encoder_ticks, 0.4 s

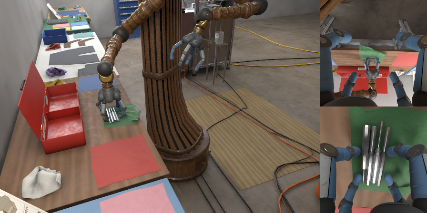R joints -1 -53 68 107 48 -83 -71, -102 -663 868, 0 0 -100, 99 15 0, 89, tips 0 -55 179, 53 0 178, 0 53 178, -56 -1 179. L joints -9 73 -98 117 72 -65 -47, 197 -319 1109, -28 -34 -90, 95 4 -31, 139, tips 0 80 179, 79 0 179, 0 -79 179, -79 0 179. Torso joints 532. Base. Camera 715 -1546 1599, -42 75 -51, 88 47 -3
2035,1444,2819,3263,2595,1103,1243,89,0,-55,179,53,0,178,0,53,178,-56,-1,179,1943,2876,933,3377,2869,1312,1508,139,0,80,179,79,0,179,0,-79,179,-79,0,179,532,0,0,2048

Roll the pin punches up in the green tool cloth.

2035,1440,2816,3271,2598,1101,1238,89,0,-54,179,55,0,179,0,54,179,-55,2,179,1943,2876,933,3378,2869,1312,1508,140,0,80,179,80,0,179,0,-79,179,-80,0,179,532,0,0,2048
